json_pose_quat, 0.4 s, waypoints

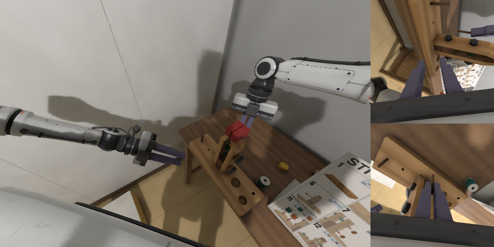R 494 -106 155, -26 5 -96, -23 -97 1, 6. L 371 103 102, 19 -88 -44, 35 -36 86, 33. Base. Head 15 47. Camera 147 21 562, 66 18 -73, 26 -97 0
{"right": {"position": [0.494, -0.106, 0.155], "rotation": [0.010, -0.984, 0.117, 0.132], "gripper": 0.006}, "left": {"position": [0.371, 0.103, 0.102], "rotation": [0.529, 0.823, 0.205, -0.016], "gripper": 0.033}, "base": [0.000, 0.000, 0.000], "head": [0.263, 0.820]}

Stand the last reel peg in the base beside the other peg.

{"right": {"position": [0.491, -0.012, 0.117], "rotation": [0.017, -0.985, 0.116, 0.126], "gripper": 0.000}, "left": {"position": [0.372, 0.103, 0.102]}, "head": [0.262, 0.820]}
